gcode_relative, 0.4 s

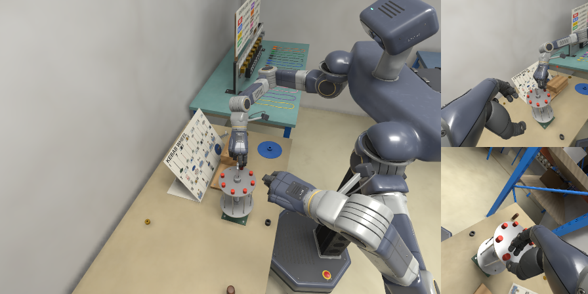R 432 -9 1012, 1 3 -100, 0 100 3, 16, tips 14 30 124, 24 62 126, 6 61 126, -10 43 56, -22 42 51. L 333 292 1237, 0 -42 -91, -79 55 -25, 50, tips 14 -14 124, 24 -79 126, 6 -80 125, -10 -40 66, -21 -39 60. Base. Camera 460 648 1753, 6 -71 -71, -100 -5 -4

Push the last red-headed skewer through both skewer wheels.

T1 G91 G1 X9.6 Y-85.6 Z8.9 A-0.3 B0.2 C-3.5 S31.6
T1 M100 (thumb) 0.7 -2.4 0.0
T1 M100 (index) -0.1 3.4 0.0
T1 M100 (middle) 0.0 4.4 0.0
T1 M100 (ring) 0.1 -2.6 6.8
T1 M100 (little) 0.2 -1.1 5.6
T2 G91 G1 X0.0 Y-0.3 Z0.1 A0.0 B0.0 C0.0 S50.1
